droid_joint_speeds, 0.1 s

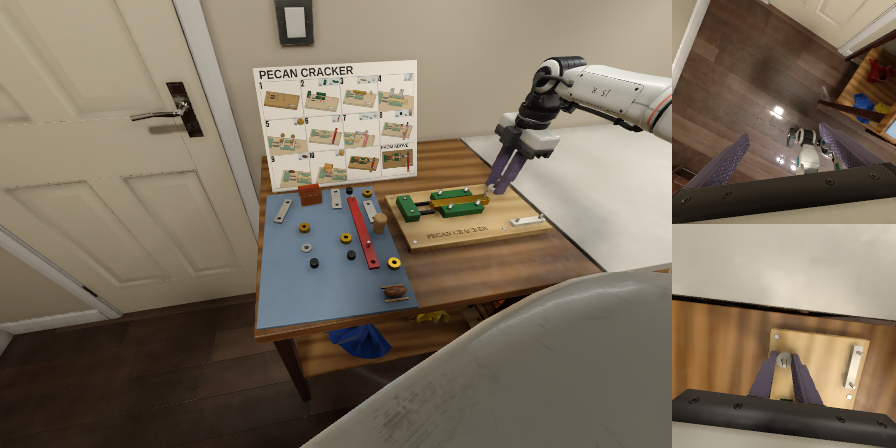R joints 112 79 -119 59 -83 86 -90, 397 -669 34, 0 0 -100, -93 36 0, 27. L joints 146 73 -123 117 113 -102 62, 347 350 190, 0 0 -100, 33 -94 0, 128. Torso joints 318. Base. Head -29 46. Camera 140 -39 439, 61 -34 -72, -49 -87 0

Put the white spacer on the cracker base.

[0.01, 0.01, 0.00, 0.02, -0.01, 0.01, 0.01, 0.67, 0.00, 0.01, 0.00, 0.00, 0.00, 0.00, 0.00, 0.00, 0.000, 0.000, 0.000, 0.00, 0.00, 0.00]
